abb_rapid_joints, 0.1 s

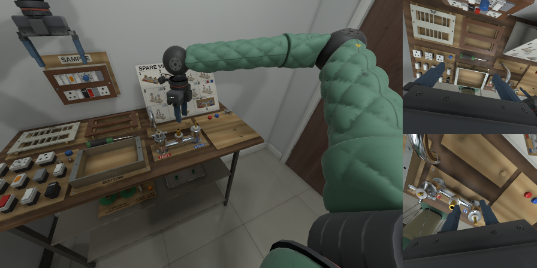R joints 113 48 -104 119 104 -85 22, 654 -164 974, 0 0 -100, 73 -68 0, 45. L joints 122 36 -104 86 -65 98 -132, 828 185 1176, 0 0 -100, 0 -100 0, 110. Torso joints 523. Base. Head -23 38. Camera 142 -35 1294, 72 -31 -62, -39 -92 0
T_ROB_R: MoveAbsJ [113.1,47.6,-103.9,119.5,104.5,-85.3,22.3], vmax, fine, tool0;
T_ROB_R: g_MoveTo 45.5;
T_ROB_L: MoveAbsJ [122.2,36.1,-103.7,85.9,-65.1,97.5,-131.7], vmax, fine, tool0;
T_ROB_L: g_MoveTo 110.0;
Set_torso [522.7];
Set_base [0.0,0.0,0.0];
Set_head [-23.0,38.0];

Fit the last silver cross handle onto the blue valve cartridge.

T_ROB_R: MoveAbsJ [112.8,51.6,-105.4,117.6,103.2,-85.8,15.9], vmax, fine, tool0;
Set_base [0.1,-0.1,0.0];
